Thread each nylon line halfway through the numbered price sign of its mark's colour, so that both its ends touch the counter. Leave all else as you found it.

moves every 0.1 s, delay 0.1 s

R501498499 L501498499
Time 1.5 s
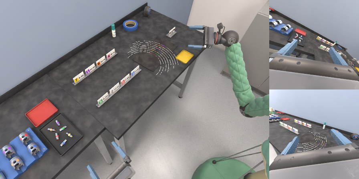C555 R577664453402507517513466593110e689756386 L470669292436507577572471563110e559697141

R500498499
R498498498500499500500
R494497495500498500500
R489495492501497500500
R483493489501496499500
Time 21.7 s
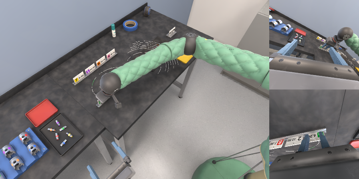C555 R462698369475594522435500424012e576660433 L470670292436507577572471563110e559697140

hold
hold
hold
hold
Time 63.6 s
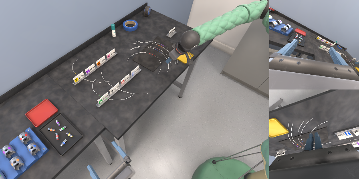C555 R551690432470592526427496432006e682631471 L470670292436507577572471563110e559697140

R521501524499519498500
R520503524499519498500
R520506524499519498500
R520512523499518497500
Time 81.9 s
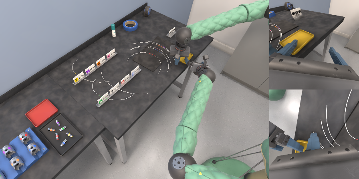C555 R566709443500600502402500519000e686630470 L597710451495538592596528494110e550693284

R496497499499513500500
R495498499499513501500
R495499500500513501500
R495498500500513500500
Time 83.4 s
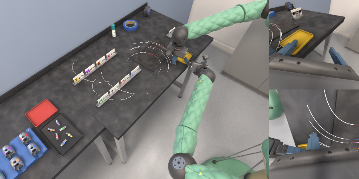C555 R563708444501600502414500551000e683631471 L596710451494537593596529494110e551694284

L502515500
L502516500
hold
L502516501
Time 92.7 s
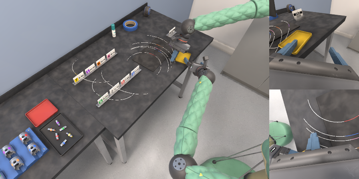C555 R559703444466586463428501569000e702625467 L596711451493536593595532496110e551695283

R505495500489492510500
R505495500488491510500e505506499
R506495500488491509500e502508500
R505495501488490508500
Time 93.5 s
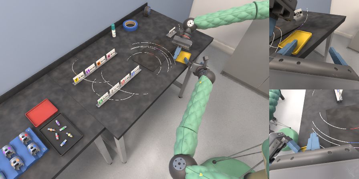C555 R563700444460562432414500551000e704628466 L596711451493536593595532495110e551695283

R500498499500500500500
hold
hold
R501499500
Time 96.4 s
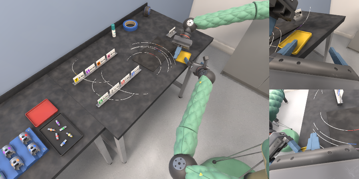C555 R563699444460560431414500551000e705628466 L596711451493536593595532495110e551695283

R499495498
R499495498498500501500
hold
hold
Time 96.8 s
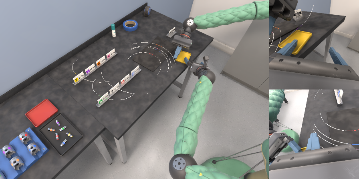C555 R563698444459559430414501551000e705628466 L596711451493535593595532495110e551695283

hold
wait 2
R500496499
R500495500498501502500
R500495500497502502500
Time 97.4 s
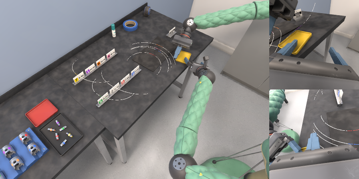C555 R563698445459559430414500551000e705628466 L596711451493535593595532495110e551695283

R500495501496502503500
R500495501496501503500
R500495501497501502500
R500495501497501502500
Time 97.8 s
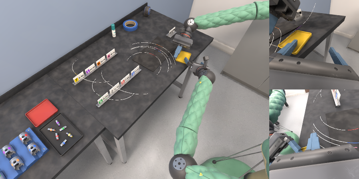C555 R563698446456555429415501553000e706628466 L596711451493535593595532495110e551695283

R500495501498502502500
R499494500
R499494499499501501500
R499493500
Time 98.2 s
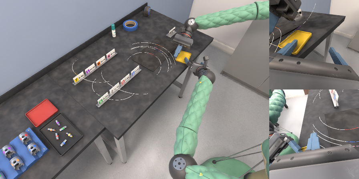C555 R563697446455554429416500554000e706628466 L596711451493535593595532495110e551695283

R500493500499501501500
R500493500
R500494499499501501500
R499494499499501501500
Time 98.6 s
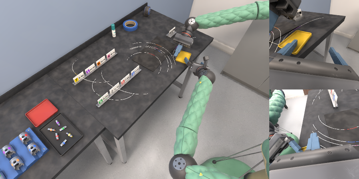C555 R563696447454554429417500555000e707628465 L596711451493535593595532495110e551695283

R499493499499501501500
R500493499499501501500
hold
hold
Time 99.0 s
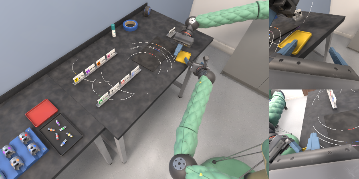C555 R563695447453553430417500556000e708628465 L596711451493535593595532495110e551695283

R500499500
hold
L502517500
hold
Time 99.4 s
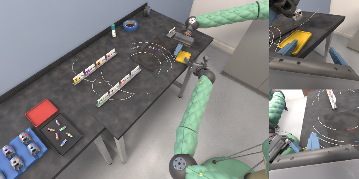C555 R563695447452553430417500556000e708628465 L596711451493535593595532495110e551695283

R500497499
hold
R500496499501499500500
hold
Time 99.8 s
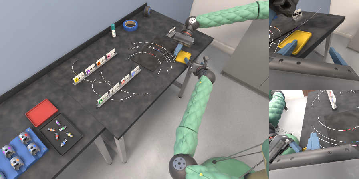C555 R563694447453553430417500556000e708628465 L596711451493536593595532495110e551695283

R500496499501498499500
R500496499
R500496500
R500496500500499500500
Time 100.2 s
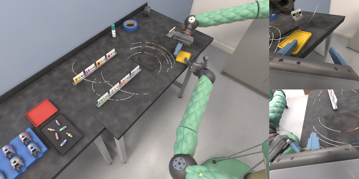C555 R562693447455554429416500554000e707628465 L596711451494536593595532494110e551695283

R500496499500498500500
R500496499501498500500
R500497499
R500496499501499499500
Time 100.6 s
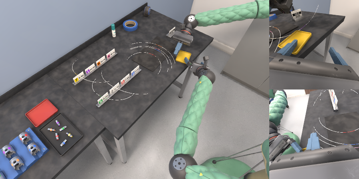C555 R562692447456555429415500552000e706628466 L596711451494536593595532494110e551695283

R500496499
R500496499500498500500 L502517500494500491500
hold
R500497499500499500500
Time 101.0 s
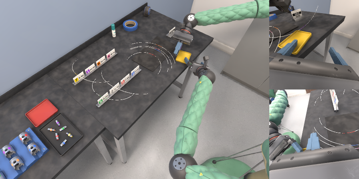C555 R562691447458555428414500551000e705628466 L596711451493536593595531495110e551695284

hold
hold
hold
R501499500 L502515500
L502511500
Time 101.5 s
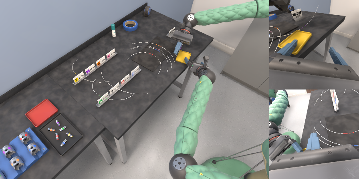C555 R562691447458555428414501550000e705628466 L596711451493536593595531495110e551694284

L502504500
L502495499
L502487495e493485503
R501497498501500500500 L504480488e492488498
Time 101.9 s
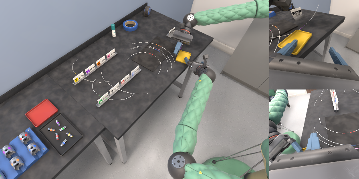C555 R562692447458555428414501551000e706628466 L596709451495540592596526494110e549691284

L506479474e489493488
R501497496 L507481462e486497479
R498498494500501500500 L506485452e484503471
R493499491501503499500 L504488448500500499500e484507466
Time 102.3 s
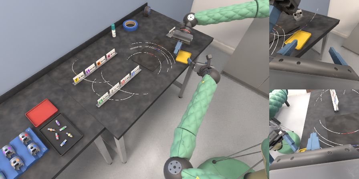C555 R562691446458556428414500551000e706627466 L599701437496541591597524493110e543690275

R487498484502507499500 L495489449501498499500
R481497478503509498500 L485489452502497498500
R479497474503510498500 L474488455503495498500e487508457
R477496473504511497500 L465487457503494497500e488509454
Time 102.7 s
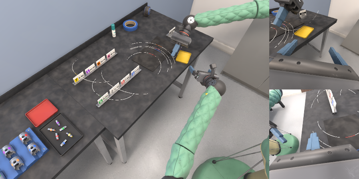C555 R554690438452559435420501560000e704627466 L593697417494539592598522498110e537693257

R478496476507511495500 L462488458503494497500e490508453
R480495479509509492500 L462488459504494497500
R482494482511508489500 L461488458504493497500
R484494484513506488500 L461488458504493497500e493504452
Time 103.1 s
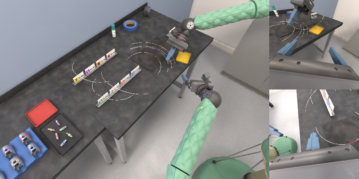C555 R546689429451571450429501570000e697627468 L578692400487534593598517508110e533696237

R487496488514504487500 L461487458503494497500e495503452
R491499492514501487500 L462487459503494497500
R495503497514497488500 L462487459503494497500
R497506500514494488500 L461487458504493497500
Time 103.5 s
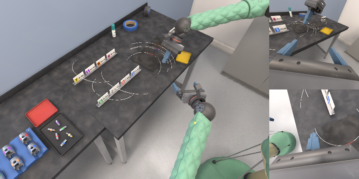C555 R541689426464587466430499571000e684629470 L562687383480531593598512517110e531696216

R499508502514492488500 L462487459504493497500e501500453
R499508502514492487500 L461487458504493497500e503500453
R500508501514492488500 L461488458503494497500e504497454
R500509501514492488500 L462487458503494497500
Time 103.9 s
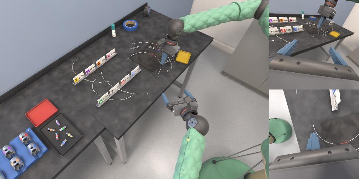C555 R541693427483597481422498563000e672633471 L546682366473528592596506526110e532695196

R501512500513494489500 L461487457504493497500
R502517499512496490500 L461487457504493497500
R503522498509498492500 L462487458503494497500
R504525496507500494500 L461487459503494497500e508489459
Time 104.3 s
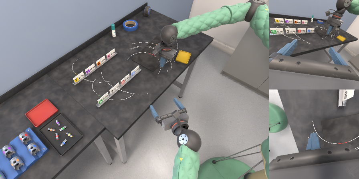C555 R541700427497600497418500558000e662637471 L530678348466525591594501535110e535691176

R504523497505501497500 L461487458504493497500e511493460
R503518497503501498500e488503499 L462488458504493497500e512492462
R501511498 L465488460503494498500e511490465
R500506499 L468489465503495498500e510490471
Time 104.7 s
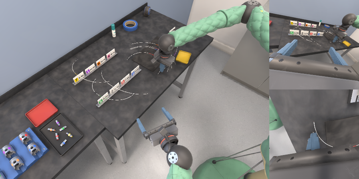C555 R542708426501600501419500559000e658638471 L514673331459522588590495543110e540687160

L476492474502496498500e507493480
L486494484
L494497492
L499498497500499500500
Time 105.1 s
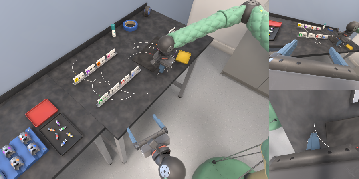C555 R542709426501600501419500559000e658638471 L507671324456521587588492546110e542684153

hold
R501499499 L501499499
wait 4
L501500500
hold
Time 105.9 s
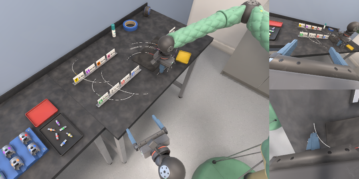C555 R542709426501600501419500559000e658638471 L507671324455521587588492547110e543685153

L501499499
hold
R501497499500499500500
R501494499500498500500
R500489498500498500500
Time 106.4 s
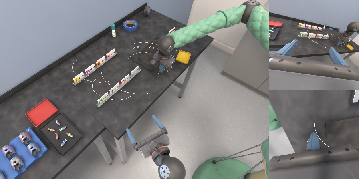C555 R542709426501600501418500558000e659638471 L507671324455521587588492547110e543685153

R499483496500498500500
R496480491500501500500
R494481487500505500500
R491482484500509500500
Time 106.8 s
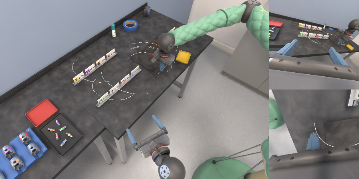C555 R541703424501600501418500558000e656637471 L507671324455521587588492547110e543685153

R490483483500510500500
R492486485501510500500
R495490489501507500500
R498494493500504500500
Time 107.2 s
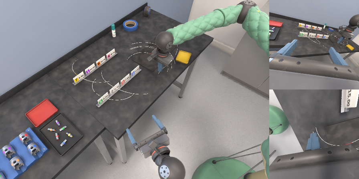C555 R537697418501600502427500568000e651638470 L507671324455521587588492547110e543685153

R499496497
hold
hold
hold
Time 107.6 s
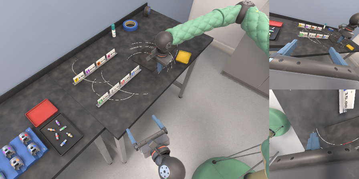C555 R536696417501600501428500570000e650638470 L507671324455521587588492547110e543685153

R502494500
R503488503501499500500
R505478507501498500500
R507470511501496499500
R509460515501495499500
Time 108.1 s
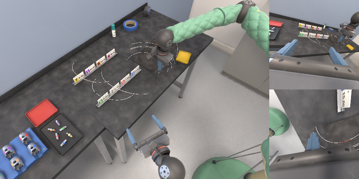C555 R538691420501600502427500568000e653636471 L507671324455521587588492547110e543685153

R511452518502494499500
R512449520502494498500
R511447522502494498500
R511449524502494498500
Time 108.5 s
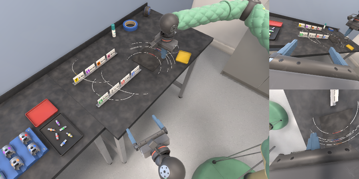C555 R542672428503600504421500562000e657633471 L507671324455521587588492547110e543685153

R511451527502493499500
R511453529502493499500
R512453531502493498500
R511455532502493498500e500492499
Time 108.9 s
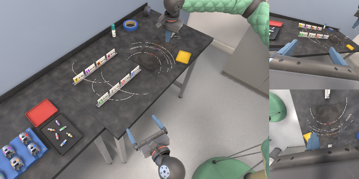C555 R546653439504600507416499554000e661630471 L507671324455521587588492547110e543685153

R510457532502493499500
R508467523502494499500
R506479513502496499500
R503486508e495495500 Le498500502
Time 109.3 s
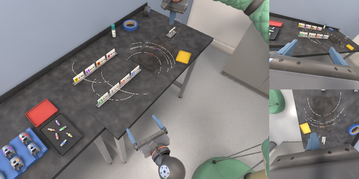C555 R549638451505599509411500546000e662627471 L507671324455521587588492547110e543685153

R502487508501498500500e498491499
R503486508501498500500e499489499
R503486508501498500500e498489499
R503486507501498500500e499490499
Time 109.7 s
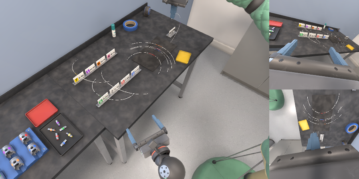C555 R550633455505599511410500544000e663623471 L507671324455521587588492547110e543684153

R501486508501497500500e497489499
R498484509501497499500e495486499
R496483510501497499500e491482498
R496482509502496500500e491484498
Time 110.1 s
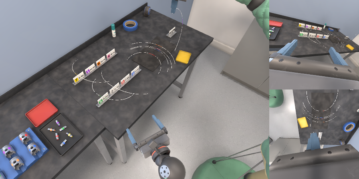C555 R549628459505599512408500540000e662618471 L507671324455521587588492547110e543684153

R495481510502496500500e492485498
R486477512502494499500e482480497
R474474514503492499500e471475495
R461474512504491499500e459470492
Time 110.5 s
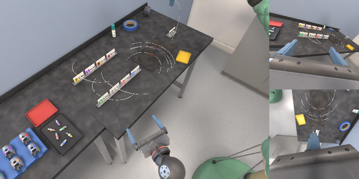C555 R545620464505599514406500533000e657611470 L507671324455521587588492547110e543684153

R453477509504491499500e454469489
R448484506504491499500e451472487
R448490503504491500500e451476486
R447497501504492500500e451481485
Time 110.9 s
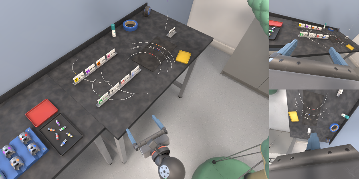C555 R525613468504598520402500521000e640600465 L507671324455521587588492547110e542685153

R446501499504493500500e449481482
R446504497503493500500
R447505496503493501500
R453505497503494501500
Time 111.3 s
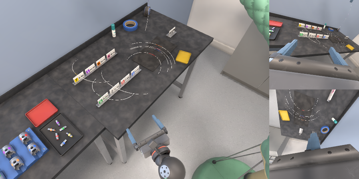C555 R502614468503597524401500511000e621593458 L507671324455521587588492547110e542685153

R461504497502495501500
R473502498502497501500e468496485
R483501498501498500500e475495487
R491499498e483499491
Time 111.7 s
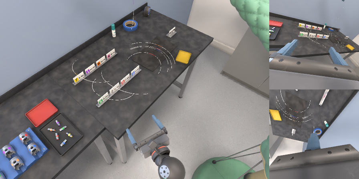C555 R488616467501596527400500505000e611591452 L507671324455521587588492547110e542685153

Re487501494
R500498499501500501500
R501498499
hold
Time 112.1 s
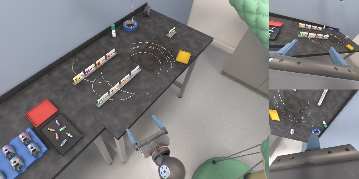C555 R486616467501596527400500504000e610591452 L507671324455521587588492547110e542685153

hold
hold
R502498498
hold
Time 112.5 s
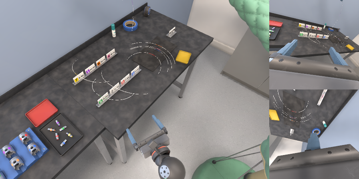C555 R486616467501596527400499504000e610591452 L507671324455521587588492547110e542685153

hold
R502497498
hold
hold
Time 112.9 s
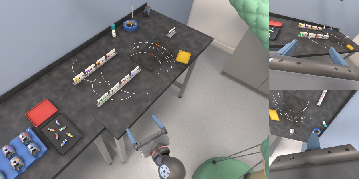C555 R486616467501596527400499504000e610591452 L507671324455521587588492547110e542685153

R501498499
hold
hold
hold
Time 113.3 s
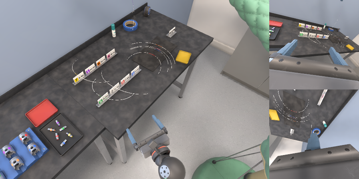C555 R486616467501596527400499504000e610591452 L507671324455521587588492547110e542685153

hold
hold
hold
hold
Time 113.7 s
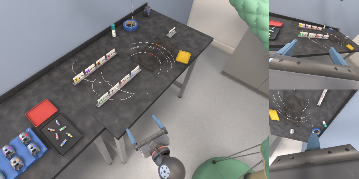C555 R486616467501596527400499504000e610591452 L507671324455521587588492547110e542685153

hold
hold
hold
hold
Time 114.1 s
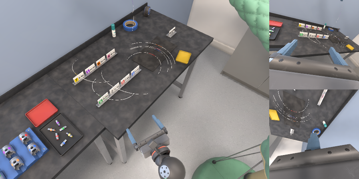C555 R486616467501596527400499504000e610591452 L507671324455521587588492547110e542685153

R499503497500499500500
R496509496500498500500
R492519494500497500500
R487529492500497500500
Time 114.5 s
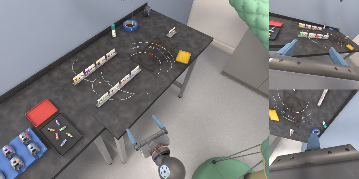C555 R485619466500596527400499502000e609592452 L507671324455521587588492547110e542685153

R481537490500496500500
R475541488500494500500e473513490
R470540488500494500500e468512486
R466536488501494501500e463513483
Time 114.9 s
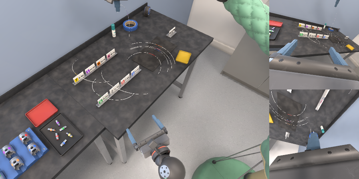C555 R476635462499596527400500496000e602597450 L507671324455521587588492547110e542685153

R461534489501494501500e457514478
R458532489501493501500e453515474
R456530489501493500500e450517469
R457531489501493501500e450519468
